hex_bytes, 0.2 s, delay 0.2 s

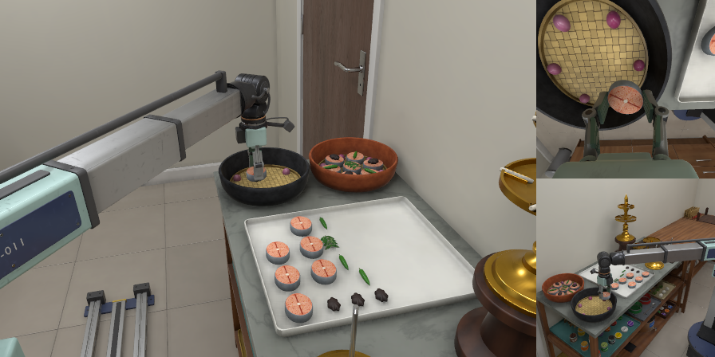R -50 557 1055, 0 100 0, 22 0 -98, 54. Base. Camera 647, -2 48 88, 100 3 0

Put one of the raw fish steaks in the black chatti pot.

8017FE899800800800774800800800
